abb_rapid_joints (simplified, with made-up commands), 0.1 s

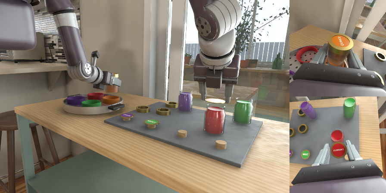R joints 47 18 79 53 83 31 52, 452 -445 138, 63 7 -77, 10 -100 -1, 50. L joints -31 57 49 62 44 -62 170, 587 33 113, 93 16 -32, 16 -99 -1, 59. Torso joints 779. Base. Camera -83 -546 245, 83 51 -22, 52 -85 2
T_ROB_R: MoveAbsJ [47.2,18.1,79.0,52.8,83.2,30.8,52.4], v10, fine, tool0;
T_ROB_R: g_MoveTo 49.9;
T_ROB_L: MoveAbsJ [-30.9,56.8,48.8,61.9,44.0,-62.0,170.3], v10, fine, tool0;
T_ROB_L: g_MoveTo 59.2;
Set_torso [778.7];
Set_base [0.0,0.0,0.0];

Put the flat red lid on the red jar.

T_ROB_R: MoveAbsJ [46.1,19.8,78.0,51.8,83.5,30.3,53.2], v80, fine, tool0;
T_ROB_R: g_MoveTo 47.1;
T_ROB_L: MoveAbsJ [-31.0,56.1,49.7,62.8,43.8,-62.9,171.1], v40, fine, tool0;
T_ROB_L: g_MoveTo 49.3;
Set_base [-0.1,0.0,0.0];
